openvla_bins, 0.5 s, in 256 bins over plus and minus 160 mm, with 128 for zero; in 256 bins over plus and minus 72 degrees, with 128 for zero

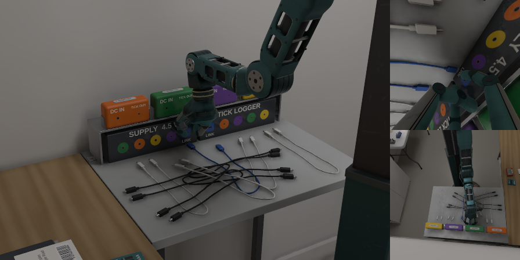R -7 13 1596, -21 61 76, -41 -76 50, 32, tips 0 29 107, 19 11 152, -19 11 152. Base. Camera 1563, 0 -90 -43

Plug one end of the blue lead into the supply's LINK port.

135 122 118 127 122 126 55 128 128 128 128 128 128 128 128 128 128 128 128
